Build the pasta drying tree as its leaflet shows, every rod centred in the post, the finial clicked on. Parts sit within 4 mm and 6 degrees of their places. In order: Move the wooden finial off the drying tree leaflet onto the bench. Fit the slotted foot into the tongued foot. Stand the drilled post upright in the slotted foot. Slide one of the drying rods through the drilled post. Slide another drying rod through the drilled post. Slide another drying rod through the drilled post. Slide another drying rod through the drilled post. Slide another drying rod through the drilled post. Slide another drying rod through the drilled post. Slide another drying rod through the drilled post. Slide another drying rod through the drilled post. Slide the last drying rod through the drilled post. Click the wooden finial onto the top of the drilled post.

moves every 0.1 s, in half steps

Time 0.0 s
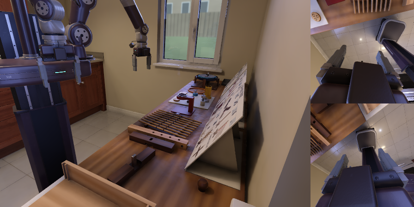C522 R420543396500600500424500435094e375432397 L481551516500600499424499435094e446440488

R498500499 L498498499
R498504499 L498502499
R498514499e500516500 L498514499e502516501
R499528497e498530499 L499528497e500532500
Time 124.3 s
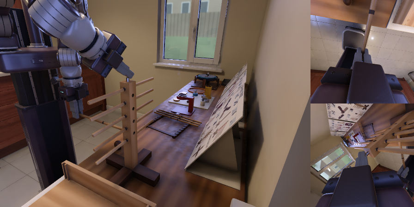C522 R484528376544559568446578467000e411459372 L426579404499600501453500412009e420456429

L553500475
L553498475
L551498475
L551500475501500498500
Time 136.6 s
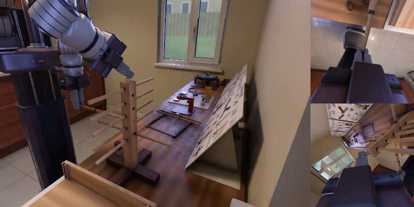C522 R484528376544559568447578467000e411459372 L429569403499600501453501412009e420449434

L551498475
L550498477
L553498475
L553498475
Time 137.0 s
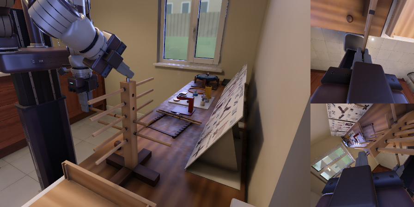C522 R484528376544559568447578467000e411459372 L440569397500600501452501412009e426452433

L553498475
L551498475
L551498475
L552498477
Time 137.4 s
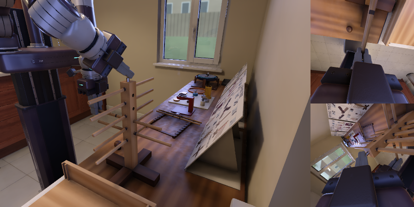C522 R484528376544559568447578467000e411459372 L450568391499600501452501412009e432457432

L545500479
L537498483
L522498492
hold
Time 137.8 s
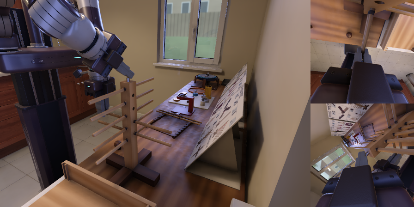C522 R484528376544559568447578467000e411459372 L456568388499600501452501412009e435461432

hold
L501498503
L501498503500498500510
L501498503500498500507
hold
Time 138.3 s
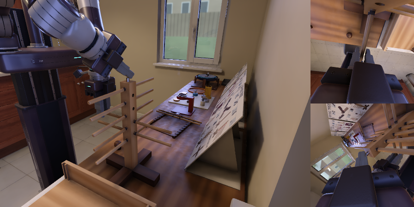C522 R484528376544559568447578467000e411459372 L457568388499600501452501412019e436461432

hold
L499496502
L499476502
L503456509
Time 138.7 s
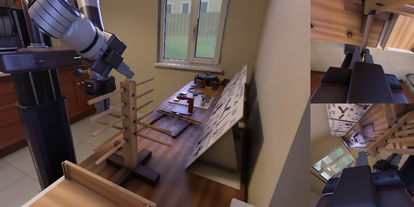C522 R484528376544559568447578467000e411459372 L457567388500600501453501412016e435460432

L515460543
L528480579
L538504599500502500500
L543522603
